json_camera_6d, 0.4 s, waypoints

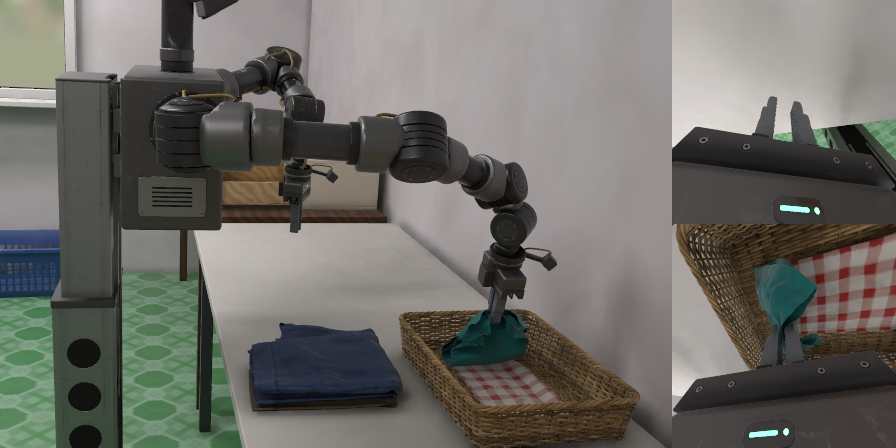R 319 183 1553, -8 88 46, 20 47 -86, 6. L -102 6 1940, -6 97 24, -16 23 -96, 21. Base. Camera 666, 6 -97 -24
{"right": {"position": [0.319, 0.183, 1.553], "rotation": [0.977, -0.019, 0.211, 0.196, 0.468, -0.862], "gripper": 0.006}, "left": {"position": [-0.102, 0.006, 1.940], "rotation": [0.986, 0.097, -0.139, -0.158, 0.228, -0.961], "gripper": 0.021}, "base": [0.000, 0.000, 0.000]}

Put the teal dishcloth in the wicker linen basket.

{"right": {"position": [0.324, 0.219, 1.526], "rotation": [0.978, -0.023, 0.208, 0.185, 0.555, -0.811], "gripper": 0.005}, "left": {"position": [-0.102, 0.006, 1.940], "rotation": [0.986, 0.096, -0.139, -0.158, 0.229, -0.961], "gripper": 0.021}, "base": [0.000, 0.000, 0.000]}
